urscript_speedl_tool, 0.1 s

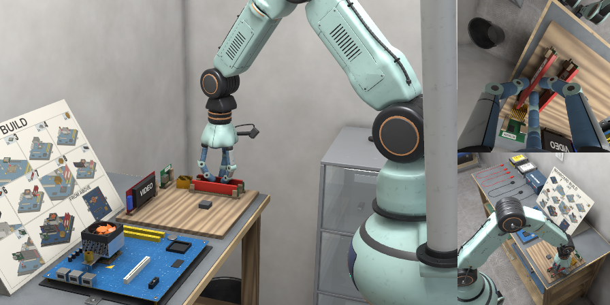R -23 556 1433, -1 100 1, -34 1 -94, 20, tips 0 -18 146, 16 9 147, -15 9 147. Base. Camera 605, 0 32 95, 100 0 0

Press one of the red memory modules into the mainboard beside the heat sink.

speedl(in_tool([0.000, 0.000, 0.000, 0.00, 0.00, 0.00]), a=5)
rq_move(237)
set_thumb([0.000, 0.000, 0.000])
set_index([0.000, 0.000, 0.000])
set_middle([0.000, 0.000, 0.000])
set_base([0.000, 0.000, 0.00])
